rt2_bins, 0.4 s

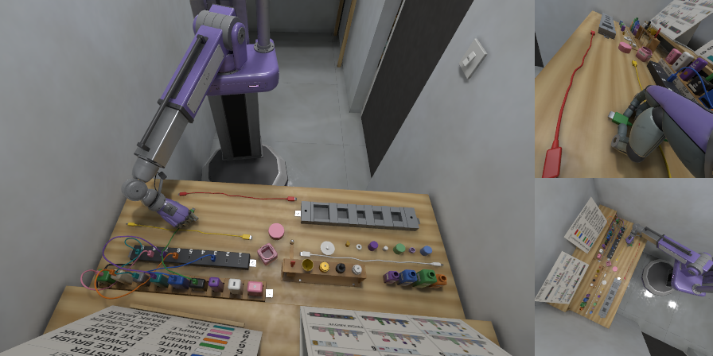R 598 -175 -5, -19 14 -97, 60 80 0, 0, tips 18 33 103, 19 60 104, 7 34 82, -8 30 74, -17 31 65. Base. Camera 1048 94 891, -55 4 -83, 9 100 -2

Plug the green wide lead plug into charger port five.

0 129 128 134 128 128 128 255 128 131 127 129 125 126 128 127 124 128 127 125 128 128 124 128 128 128
